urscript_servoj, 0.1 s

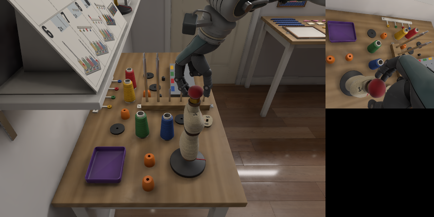R joints 120 72 -115 116 -99 85 -103, 466 -298 296, -25 17 -95, 78 -54 -31, 44, tips 15 17 124, 24 76 125, 7 76 125, -10 40 66, -22 39 60. Torso joints 738. Base. Camera 475 139 591, 13 -76 -63, -99 -16 -1
servoj([2.1018, 1.2502, -2.0093, 2.0178, -1.7251, 1.4904, -1.7956])
rq_move(137)
set_thumb([0.015, 0.017, 0.124])
set_index([0.024, 0.076, 0.125])
set_middle([0.007, 0.076, 0.125])
set_ring([-0.010, 0.040, 0.066])
set_little([-0.022, 0.039, 0.060])
set_torso([0.738])
set_base([0.000, 0.000, 0.0000])

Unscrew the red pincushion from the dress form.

servoj([2.0833, 1.1834, -2.0028, 2.0031, -1.7041, 1.6443, -1.2572])
set_thumb([0.015, 0.016, 0.124])
set_little([-0.021, 0.039, 0.060])
set_base([0.000, 0.000, 0.0003])
